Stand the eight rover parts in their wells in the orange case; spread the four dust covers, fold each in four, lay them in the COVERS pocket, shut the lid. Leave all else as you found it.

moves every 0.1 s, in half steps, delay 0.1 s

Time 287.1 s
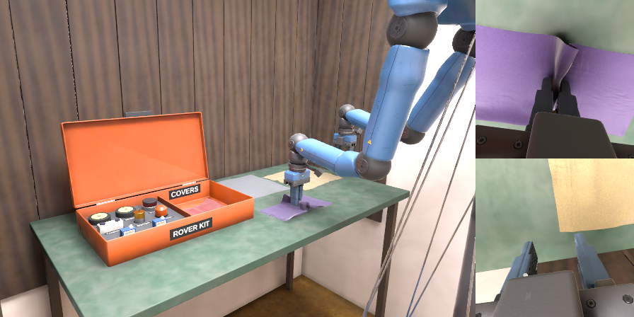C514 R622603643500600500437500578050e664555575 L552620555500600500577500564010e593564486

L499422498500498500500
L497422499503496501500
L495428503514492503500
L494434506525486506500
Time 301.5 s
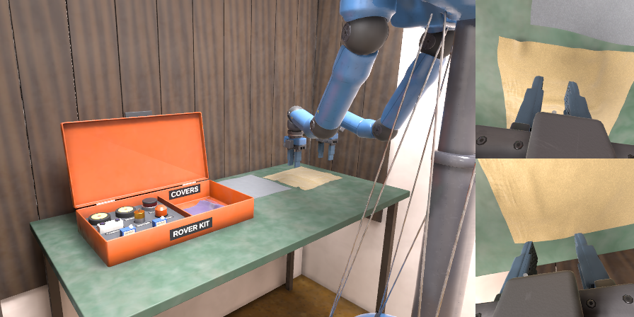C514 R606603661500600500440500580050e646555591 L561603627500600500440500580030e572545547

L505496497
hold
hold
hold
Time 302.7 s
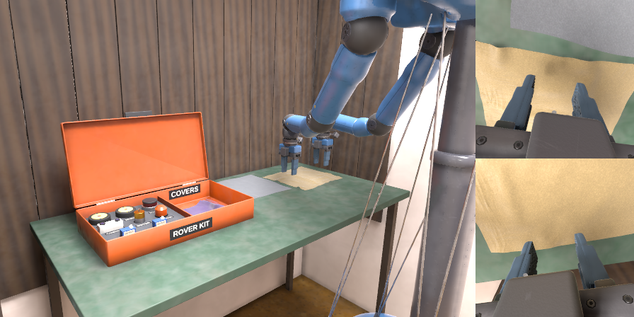C514 R602613668500600499437500578050e642550599 L556614630500600500437500577050e569540553

R495540510 L494536506
R499536506 L498534501502500499500
R504528502 L498526497
R504516502 L497514495
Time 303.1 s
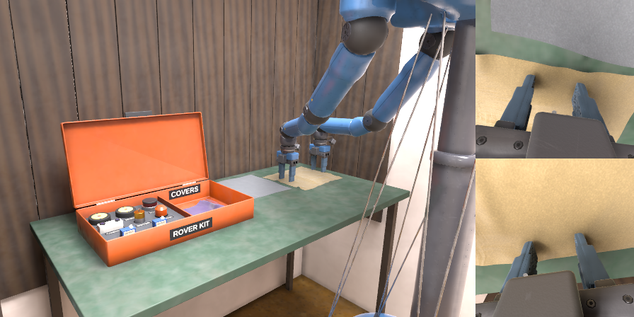C514 R601622671501600500435501576050e639547602 L554622631500600500436500576050e568533558

R503506501 L497506499
hold
hold
hold
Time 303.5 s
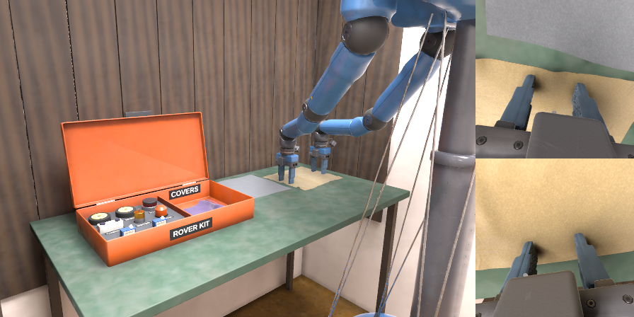C514 R602624671500600500436500576050e639546603 L554624631500600500436500576050e567532560

R500504500500500500497 L499506498500500500497
hold
hold
R500504500498500501497
hold
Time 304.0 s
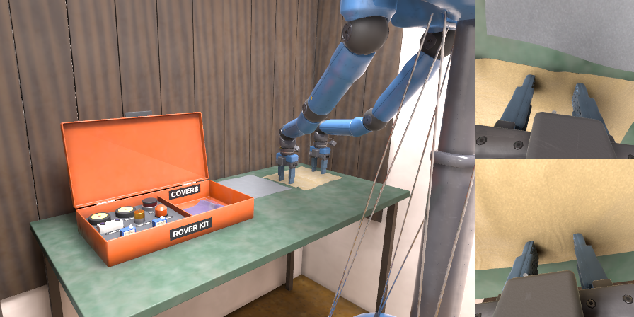C514 R602624671500600500436500576047e639547603 L554624631500600500435500576050e567532559

R500504500500500500497 L501506497500500500497
hold
R500504500500500500497 L499506498500500500497
hold
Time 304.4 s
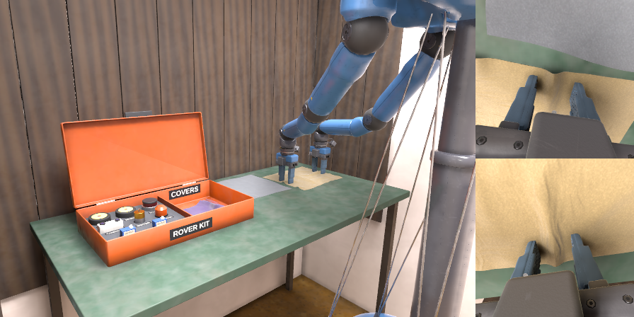C514 R602624671500600500435500576042e639547603 L554624631500600500435500576044e567532559

R498504501500500500497 L499506498500500500497
hold
R500504500500500500497 L499506498500500500497
hold
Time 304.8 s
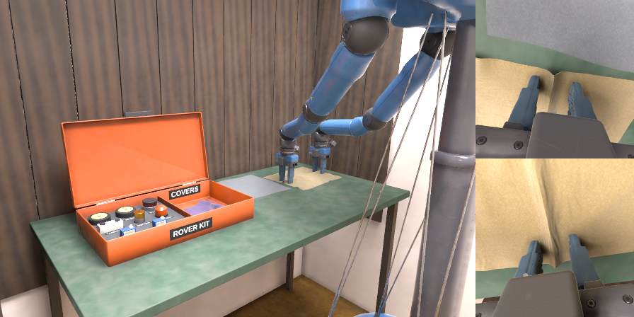C514 R602624671500600500435500576036e639546603 L554624631500600500435500576039e567532559

R500504500500500500497 L500506500500500500497
hold
R500504500498500501497 L501506497500500500497
hold
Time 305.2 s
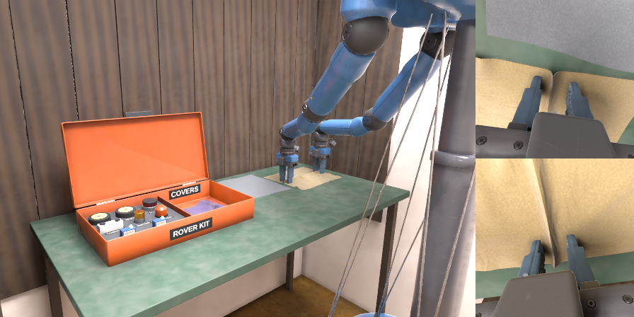C514 R602624671500600500435500576031e639546603 L554624631500600500435500576034e567532559

R500504500500500500497 L500506500500500500497
hold
R500504500500500500497 L499506498500500500497
hold
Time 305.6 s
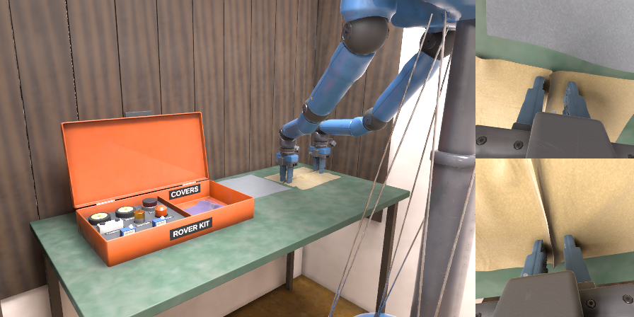C514 R602624671500600500435500576025e639546603 L554624631500600500435500576028e567532559

R500504500500500500497 L500506500500500500497
hold
R500504500500500500497 L501506497500500500497
hold
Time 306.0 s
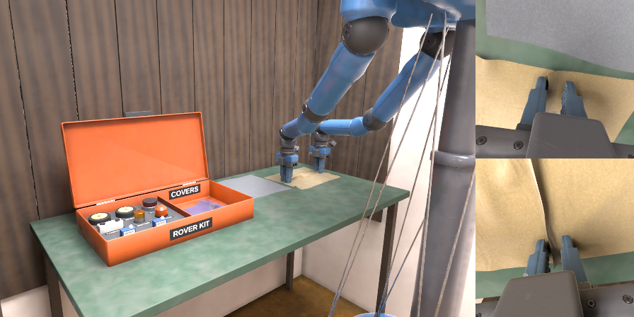C514 R602624671500600500435500576020e639547603 L554624631500600500435500576023e567532559

R500504500498500501497 L500506500500500500497
hold
R500504500500500500497 L502506499500502500497
hold
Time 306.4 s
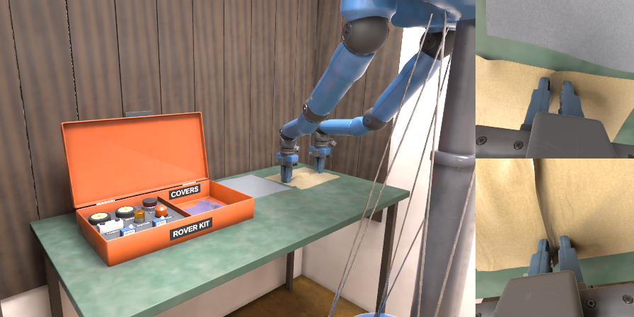C514 R602624671500600500435500576014e639546603 L554624631500600500435500576017e567532559

R499504498500500500497 L499506498499500498497
hold
R500504500499500498497 L501506497500500500497
hold
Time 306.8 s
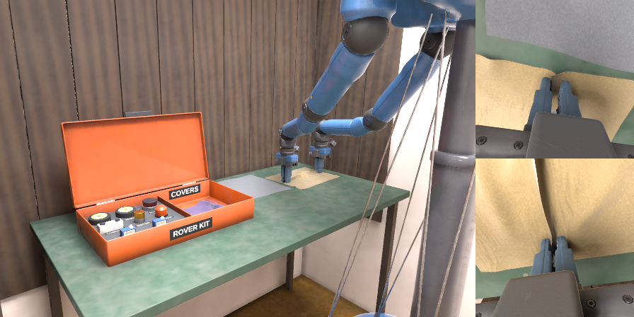C514 R602624671500600501435500576008e639547603 L554624631500600500436500576012e567532560

L501506497500500500497
hold
L501506497499500498497
hold
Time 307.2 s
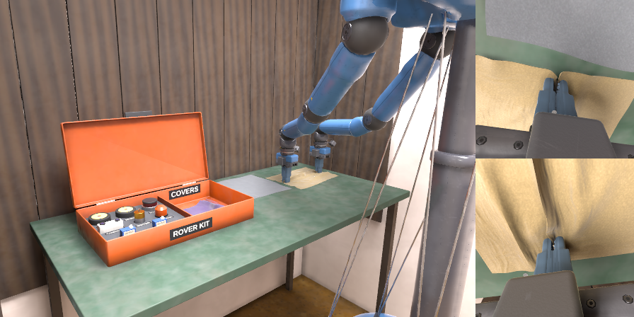C514 R602624671501600500435500576002e639546603 L554624631500600500436499576005e567533559

hold
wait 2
L501506497500500500507
hold
hold
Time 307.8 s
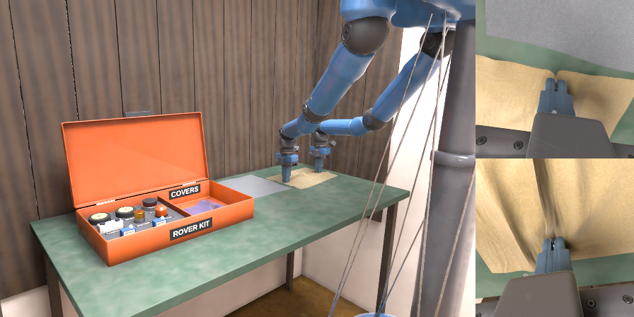C514 R602624671500600500435500576002e639546603 L554624631500600500435500576002e567533559

hold
hold
hold
L501506497498500501490
R500502500 L501504497
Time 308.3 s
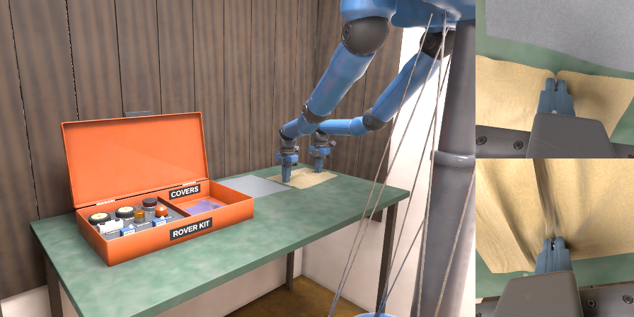C514 R602624671500600500435500576002e639546603 L554624631500600500435500576002e567533559

R500490500501502502500 L500492500501500502500
R500474500503502505500 L500476500504500502500
R500454500506500506500 L500454500505500504500
R501442497507500507500 L501440497506500506500
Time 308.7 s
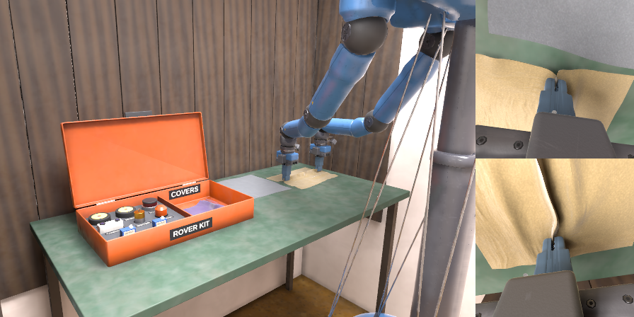C514 R601620671498600502436497576002e640548601 L554620631498600502436497576002e568537555

R500436500510500508500 L501436497510500508500
R501436502511500510500 L500436500511500510500
R498438504512502512500 L497438502512500512500
R496440505515502512500 L494440506513500513500
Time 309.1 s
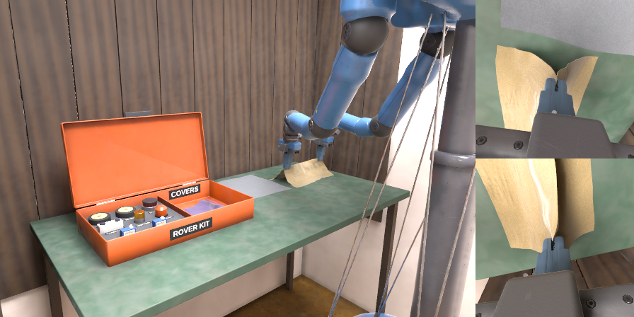C514 R601606671491599510436487576002e644552596 L554606631492599510436487576002e571545547

R496446505513500510500 L496446505512500512500
R498454504511500510500 L498454504511500510500
R498466504507500507500 L497468502510500508500
R499478503505500504500 L499478503506500506500
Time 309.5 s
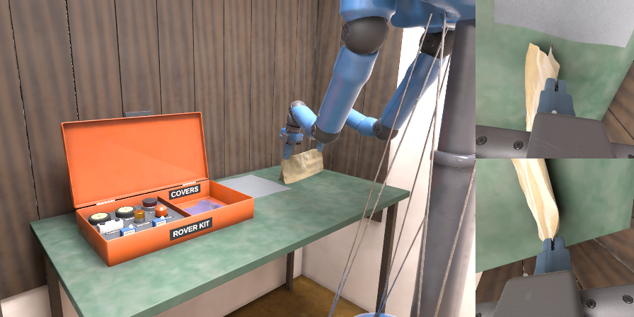C514 R601594672483597519438474574002e647555592 L553595632484597519438475574002e573548543

L499488503
R500498500
hold
hold
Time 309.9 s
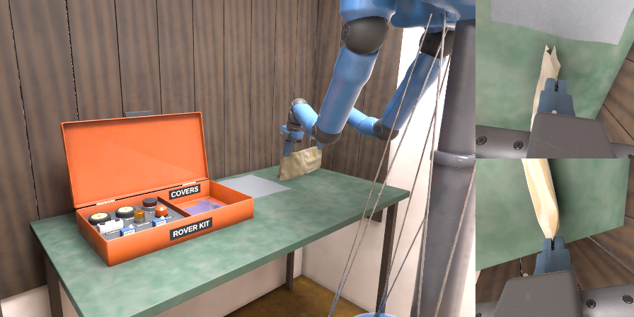C514 R601593673482596521439473574002e647555592 L553593632482596520438473574002e573549542

hold
hold
hold
hold
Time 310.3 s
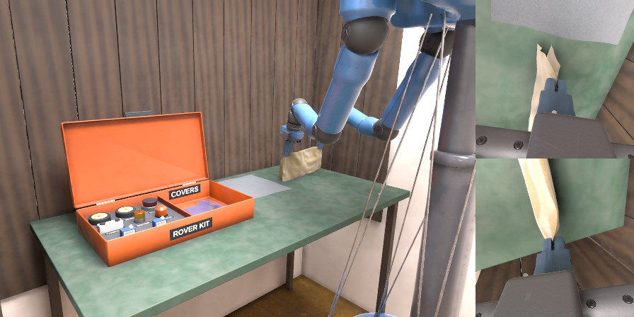C514 R601592673482596521439473574002e647555592 L553593632482596520438473574002e573549542

hold
hold
hold
hold
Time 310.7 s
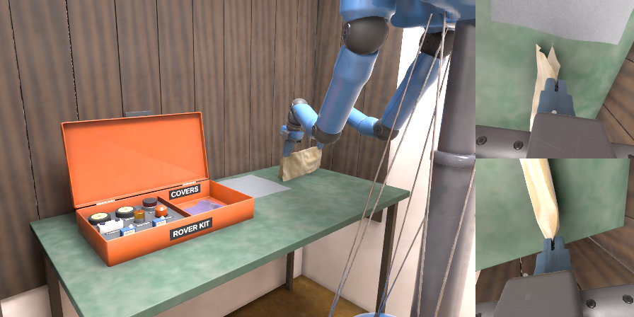C514 R601593673482596521439473574002e647555592 L553593632482596520438473574002e573549542

hold
hold
hold
hold
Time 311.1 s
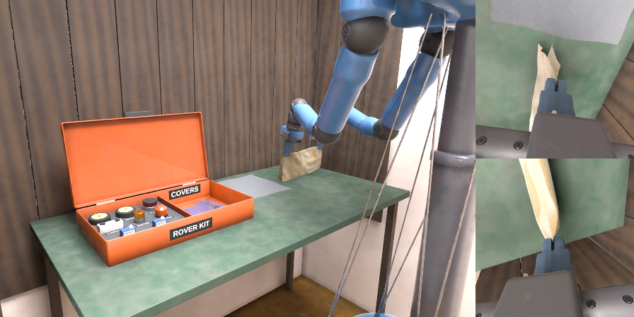C514 R601593673482596521439473574002e647555592 L553593632482596520438473574002e573549542

hold
R506508491501500502500 L506508491503500501500
R513518483503498501500 L515518482
R518524472504498502500 L520524471504500502500
R524524466504500502500 L527524467
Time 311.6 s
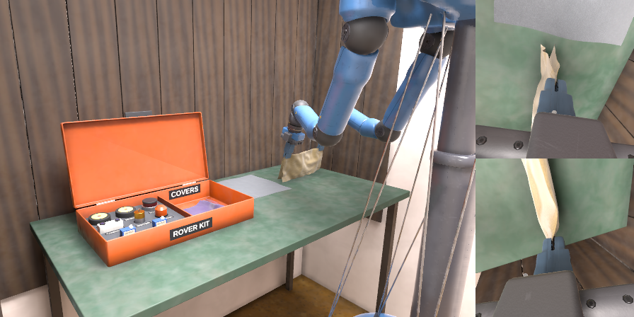C514 R602595671482596521438472573002e648557589 L554595631482596521438472573002e574551539

R529522463504500502500 L529522463504500502500
R531520462504500502500 L530520461504500502500
R531520462 L531520462504500502500
R531522462502500503500 L529522463
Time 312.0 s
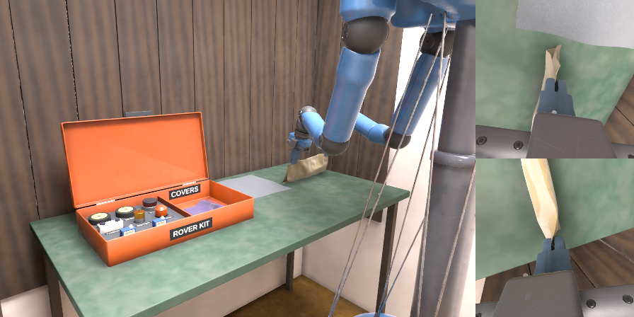C514 R608600663480595524439468572002e654561579 L560600623480595524439469573002e577556530

R530526465 L528526466501500502500
R528530466503500501500 L527530467502500503500
R525534468503500501500 L527532467504500502500
R523536469504500502500 L525534468
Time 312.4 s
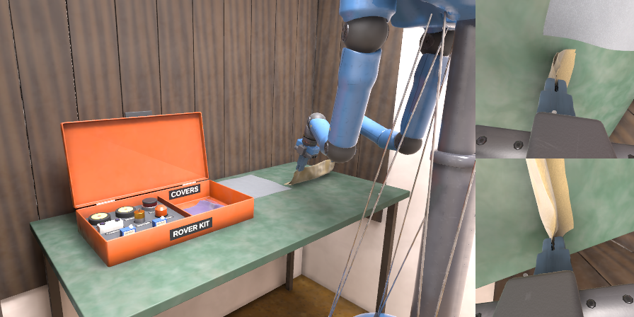C514 R614606655478594526439466572002e660564568 L566606615478594526439466572002e580560520

R524536471 L523536469501500502500
R524536471502500503500 L524538471502500503500
R523538472 L524538471504500502500
R523538472503500501500 L523538472
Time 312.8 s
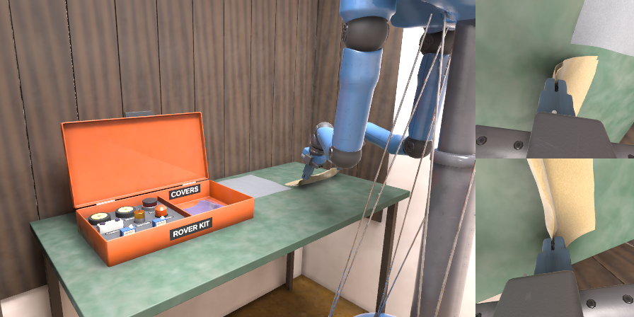C514 R620614648476593527440464571002e665565559 L572614608477593528440464571002e581563512

R523528472503500501500 L523530472501500502500
R523518472 L521518473
R517510478 L517510478
R512506485 L512506485
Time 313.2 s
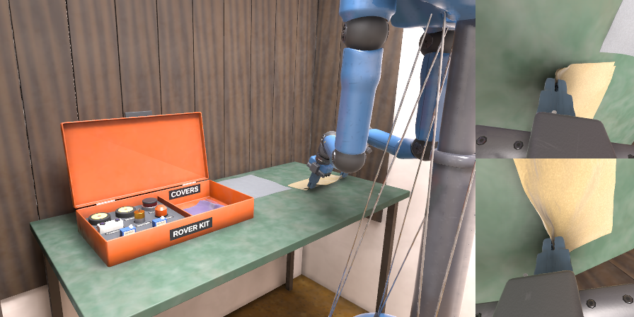C514 R625620642476593529440462571002e668565551 L577620602476593529440462571002e582564506

L506504491
hold
R500500500
hold
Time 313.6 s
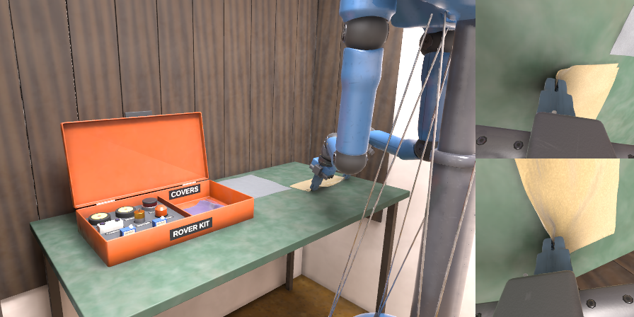C514 R626621640476593529440462571002e669565549 L579621600476593529440463571002e582564504

R499500498500500500526 L500498500500500500526
hold
hold
hold
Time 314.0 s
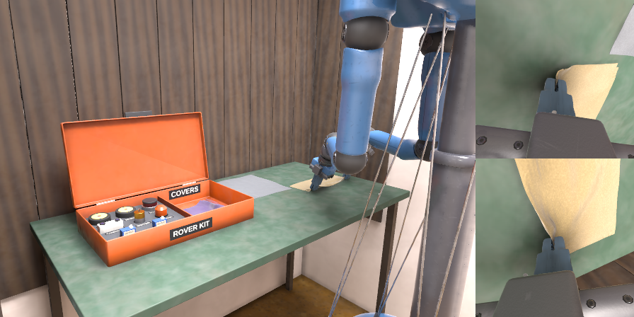C514 R626621640476593529440462571002e669565548 L579621600476593529440463571003e582564504

hold
hold
hold
hold
R505484497497500499522 L503486498499500498536
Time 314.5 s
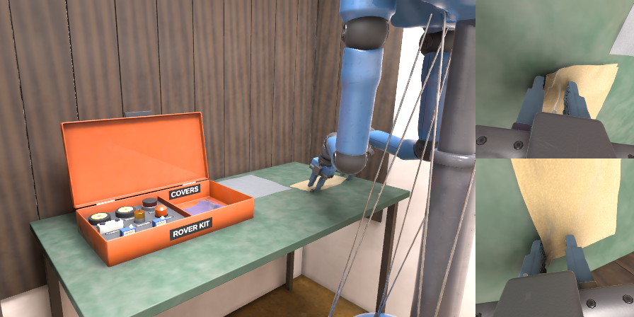C514 R626621640476593529440462571028e669565548 L579621600476593529440463571028e582564504

R507466493495502496500 L507468493495502496500
R513448494492504491500 L512452493491506494500
R518438498487504490500 L512444497488510491500
R520444518482502485500 L513458506486518492500
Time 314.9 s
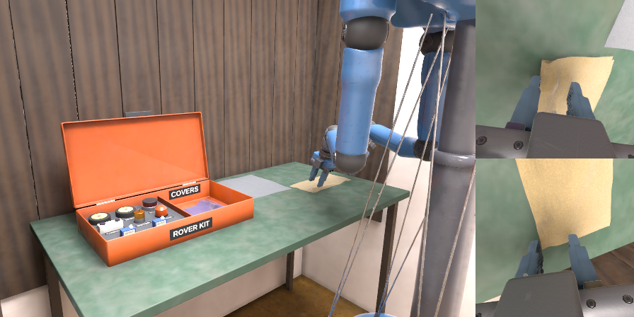C514 R628612639480595525440468574042e668565549 L581613598480595525441468574043e582564504

R521458539478500483500 L510478513485526498500
R519468542481500484500 L506488522486530499500
R518474536484500486500 L506492525486532499500
R513482525488500491500 L507492524485532498500
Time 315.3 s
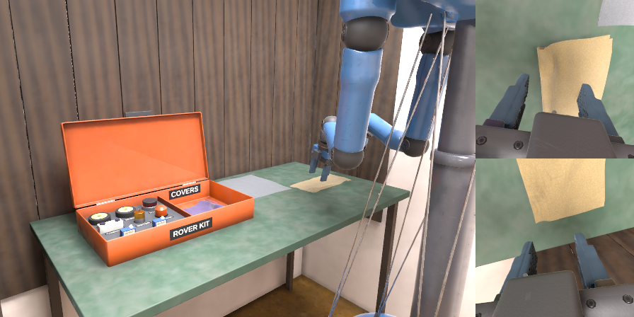C514 R633604646491599511438486577050e663565564 L583608602487598518457478588064e582563512

R508486516491500494500 L508490521485532498500
R505492509 L508490521486532499500
L509492523486530499500
L509494525487530498500
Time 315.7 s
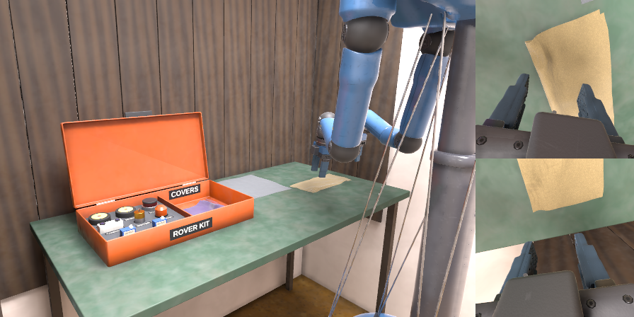C514 R635601649495600505437493578050e661563573 L584606607491599509480490597064e583560522

L509496525487532498500
L509498525489532497500
L510498524492534498500
L510498524497534499500
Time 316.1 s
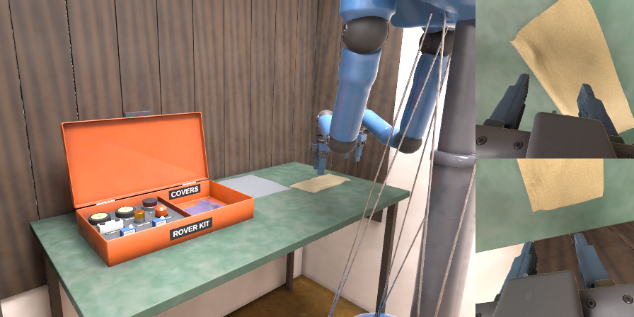C514 R635601650495600506437493578050e661563573 L586606613494600501505499600064e583555532

L510500524499534498500
L510502524499534498500
L511502526501534497500
L511504526501534497500
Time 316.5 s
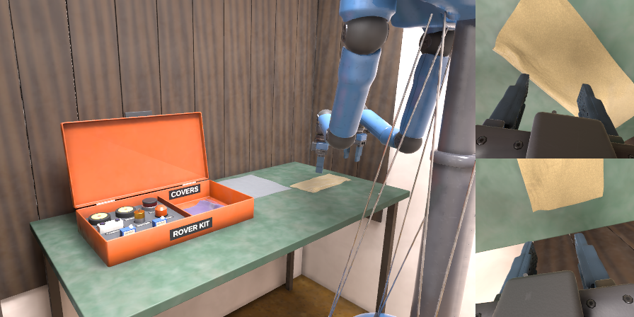C514 R635601649495600506437493578050e661563573 L589606618495600501531500595064e584552537

L511506526499534498500
L512506523499536498500
L513504525499534498500
L512504523499532498500
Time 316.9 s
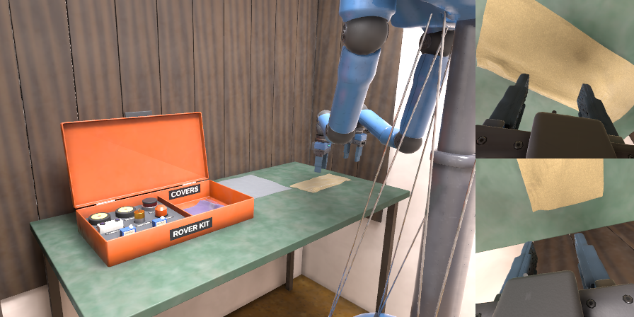C514 R634601649495600506437493578050e661563573 L591608624497600502556500583064e585549543

L511504521501530497500
L509504518502526499500
L507502515500520500500
L505500511500514500500
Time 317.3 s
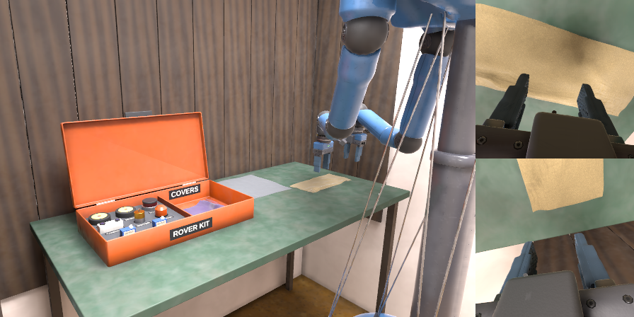C514 R635601649495600506437493578050e661563573 L594609628498600502572500569064e586545547

L502500508500510500500
L502502503500506500500
hold
hold
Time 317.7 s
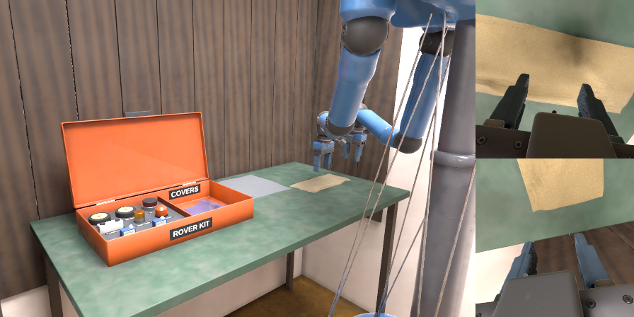C514 R635601649495600506437493578050e661563573 L594609630498600502577500564064e586543550

hold
L499512498499500498500
L502526499
L502536499499498498500
L502542499499498498500
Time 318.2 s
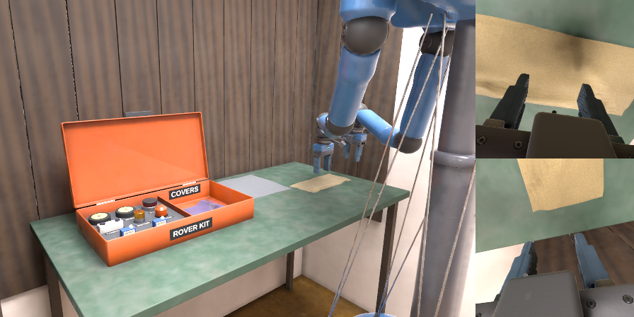C514 R635601649495600506437493578050e661563573 L594612630499600501577500564064e586542550

L500542500499500498500
L500538500499500498500
L502528499
L502520499
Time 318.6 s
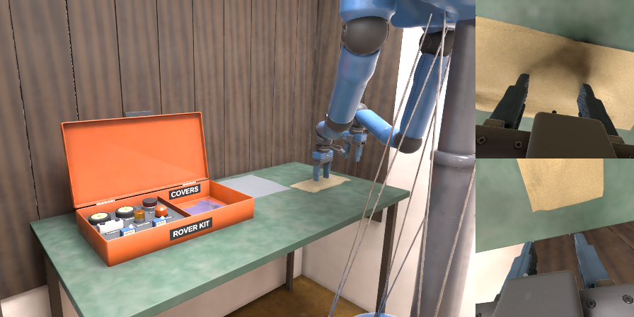C514 R635601649495600506437493578050e661563573 L594621630500600500576500565064e586539554

L500508500
hold
hold
hold
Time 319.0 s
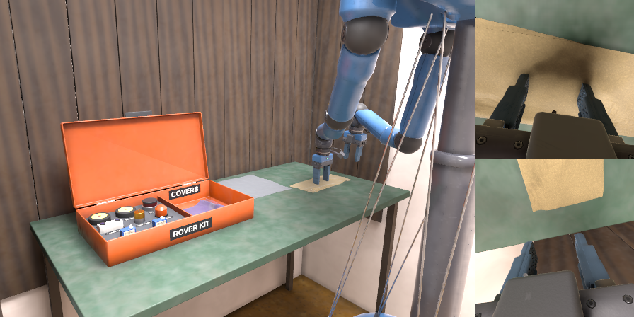C514 R635601649495600506437493578050e661563573 L594624630500600500576500565064e587538555

hold
L500502500500500500497
hold
hold
L501502497500500500497
